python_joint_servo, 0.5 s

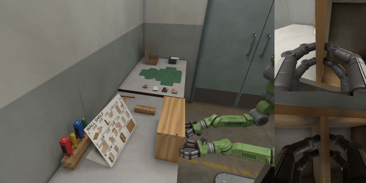R joints -21 -16 20 91 -1 -31 -71, 594 -17 74, 89 27 -36, -28 96 1, 9, tips 19 -5 142, 18 19 146, -18 16 146, -18 -9 144. L joints -17 -50 78 48 -89 -36 -156, 576 179 113, 96 23 -14, 24 -97 0, 9, tips 18 13 144, 18 -12 145, -18 -13 145, -18 12 144. Torso joints 674. Base. Camera 644 890 916, 24 -83 -51, -96 -27 -1
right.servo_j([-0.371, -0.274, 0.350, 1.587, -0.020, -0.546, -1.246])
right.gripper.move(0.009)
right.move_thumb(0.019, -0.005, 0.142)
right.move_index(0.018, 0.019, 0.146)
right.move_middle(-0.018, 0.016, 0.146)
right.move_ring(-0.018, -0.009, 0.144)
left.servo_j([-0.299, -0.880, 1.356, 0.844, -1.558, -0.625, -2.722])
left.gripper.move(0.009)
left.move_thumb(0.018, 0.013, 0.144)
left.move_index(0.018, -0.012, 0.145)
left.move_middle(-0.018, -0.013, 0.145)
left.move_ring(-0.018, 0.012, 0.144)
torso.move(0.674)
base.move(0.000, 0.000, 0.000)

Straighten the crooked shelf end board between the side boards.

right.servo_j([-0.348, -0.278, 0.347, 1.580, 0.026, -0.538, -1.314])
right.gripper.move(0.000)
right.move_thumb(0.019, 0.020, 0.124)
right.move_index(0.018, -0.032, 0.108)
right.move_middle(-0.018, -0.034, 0.107)
right.move_ring(-0.018, 0.034, 0.109)
left.servo_j([-0.254, -0.893, 1.364, 0.856, -1.578, -0.576, -2.737])
left.gripper.move(0.000)
left.move_thumb(0.018, -0.018, 0.124)
left.move_index(0.018, 0.033, 0.109)
left.move_middle(-0.018, 0.032, 0.109)
left.move_ring(-0.018, -0.032, 0.110)
